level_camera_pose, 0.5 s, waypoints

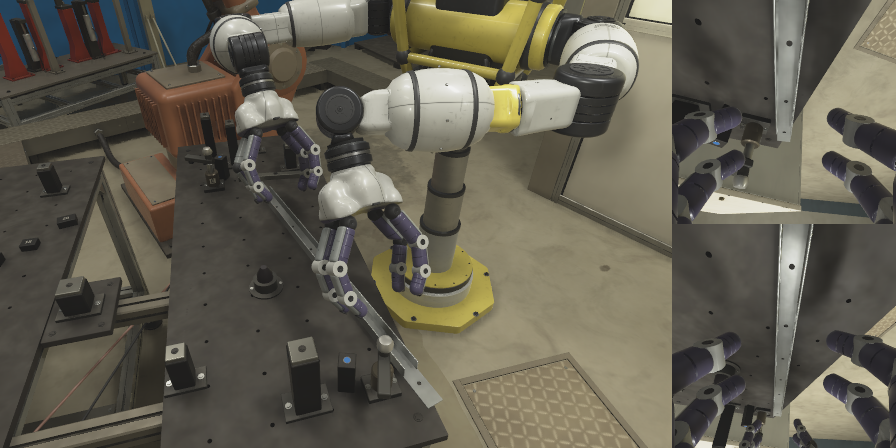R -132 579 930, 24 86 -45, 83 6 55, 100, tips 29 -63 234, 29 63 235, -29 63 235, -29 -63 235. L 79 584 567, 22 82 -53, 86 9 50, 100, tips 29 63 235, 29 -63 234, -29 -63 234, -29 62 234. Camera 684, 0 60 80, 100 0 0
R467645483524586455583506555100t500500500i500500500m500500500r500500500 L520646392522582447586509550100t500500500i500500500m500500500r500500500

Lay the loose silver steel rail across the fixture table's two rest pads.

R467647483524583450587504549100 L519647391525581447587506549100
